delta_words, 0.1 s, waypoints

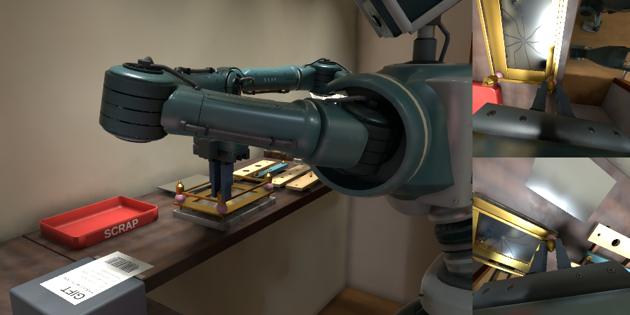R -22 265 1036, -1 100 0, -7 0 100, 17. L -34 264 828, -1 100 1, 73 1 -69, 17. Base. Camera 1191, 0 23 97, 100 2 0

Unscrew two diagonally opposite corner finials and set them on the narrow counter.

R right 1 up 13 tipaway 0 close 7 L right 1 up 14 cw 1 close 7 B500500500
